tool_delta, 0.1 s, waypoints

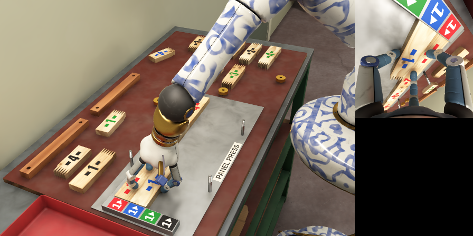R -88 674 701, -29 95 14, -85 -32 42, 63, tips 0 -41 147, 33 19 146, -34 19 147. Base. Camera 722, -2 58 81, 100 3 0

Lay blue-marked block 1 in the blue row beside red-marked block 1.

R499496494500500500505t500498500i502502500m498502500 B500500501
